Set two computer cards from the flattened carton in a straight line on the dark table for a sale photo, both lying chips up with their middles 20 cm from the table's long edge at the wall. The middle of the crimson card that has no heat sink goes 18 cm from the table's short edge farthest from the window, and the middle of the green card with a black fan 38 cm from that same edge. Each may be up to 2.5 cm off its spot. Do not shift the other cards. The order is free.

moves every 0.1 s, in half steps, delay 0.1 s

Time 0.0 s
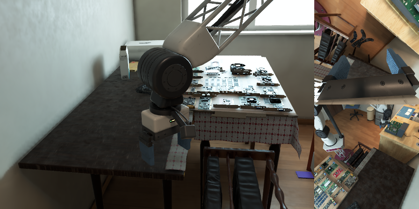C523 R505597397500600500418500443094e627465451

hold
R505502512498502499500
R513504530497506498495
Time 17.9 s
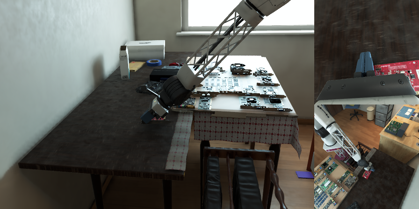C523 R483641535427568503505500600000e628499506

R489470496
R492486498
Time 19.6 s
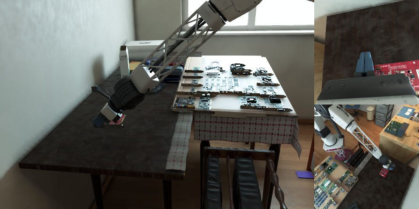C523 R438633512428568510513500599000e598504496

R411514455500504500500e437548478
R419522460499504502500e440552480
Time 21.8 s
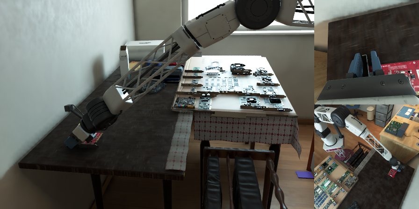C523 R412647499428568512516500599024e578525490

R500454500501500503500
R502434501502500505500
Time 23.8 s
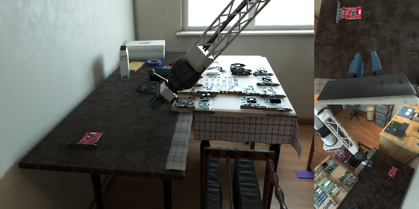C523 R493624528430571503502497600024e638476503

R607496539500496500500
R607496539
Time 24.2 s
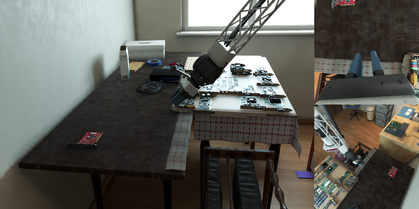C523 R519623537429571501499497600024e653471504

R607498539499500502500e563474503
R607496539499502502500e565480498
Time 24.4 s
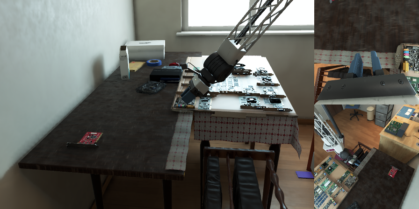C523 R528622540429571500498497600024e661468505

R606496541499504502500
R606496541499504502500
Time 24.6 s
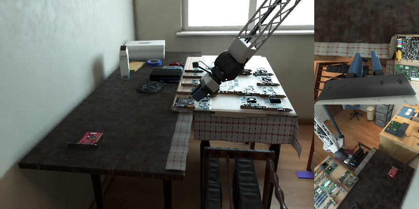C523 R542622545429570500498498600024e668466505

R607498539499504502500
R606498541501506503500
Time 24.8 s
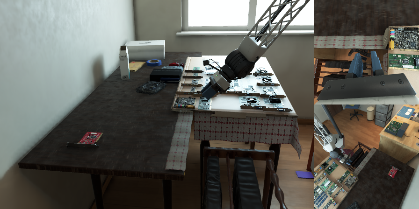C523 R553622550428569501500498600024e675464504

R606502541501510503500
R606504541500510500500
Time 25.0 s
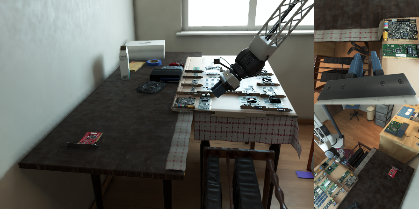C523 R562621553428569502501498600024e682463502

R606510541500512500500
R605512542499514502500
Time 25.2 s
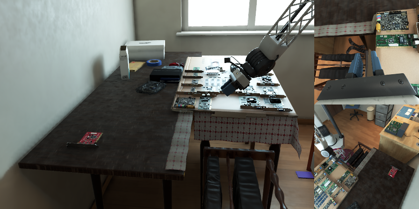C523 R576622558427568505505498600024e689462500

R598514539498514499500
R584516533498512499500
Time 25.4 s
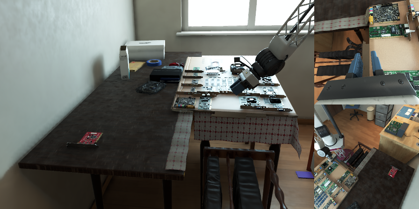C523 R588623562427568508510499599024e694462499

R565514527498510499500
R548510520498508499500
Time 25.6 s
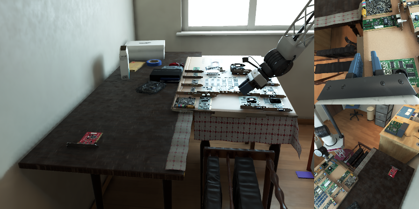C523 R595624565427568510513499599024e697462497

R529506514500506500500
R512502507
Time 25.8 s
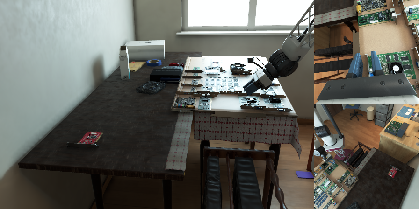C523 R603626568428568513517500598024e698462497

hold
hold
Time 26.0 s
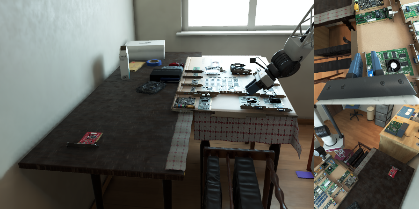C523 R604626569428568514519500598024e698462497

hold
R489516496
R480534491
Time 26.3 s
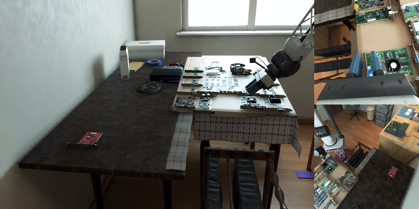C523 R604626569428568514519500598024e698462497

R476550489
R480554491
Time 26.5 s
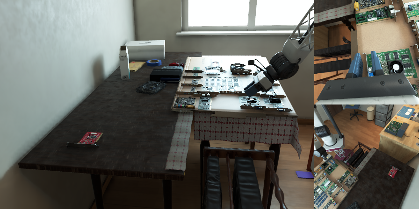C523 R602630568428568514519500598024e696465498

R488550493
R495542497500498500500
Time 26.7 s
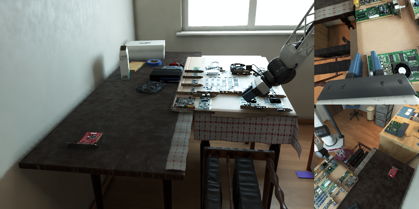C523 R600635567428568514519500598024e694469501

R498530499
R500518500
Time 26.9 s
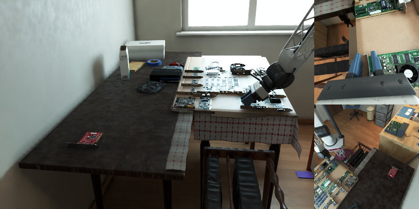C523 R599640566428568513518500598024e691472503

R500508500
hold
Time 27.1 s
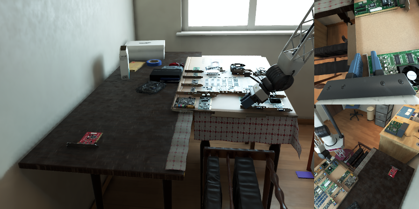C523 R599642566428568513518500598024e690473504

hold
R500500500500500500476
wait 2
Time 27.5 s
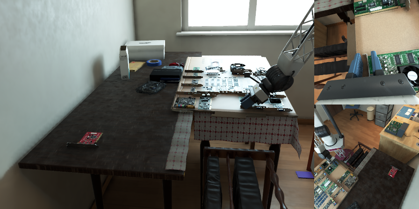C523 R599643566428568513518500598024e690473504

hold
hold
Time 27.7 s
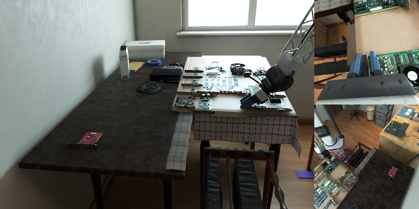C523 R599643566428568513518500598013e690473504

hold
R500498500
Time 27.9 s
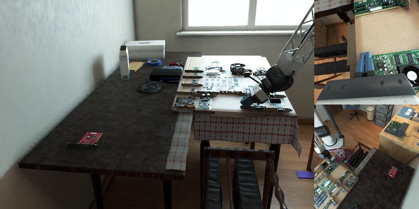C523 R599643566428568513518500598000e690473504

R500490500
R500478500
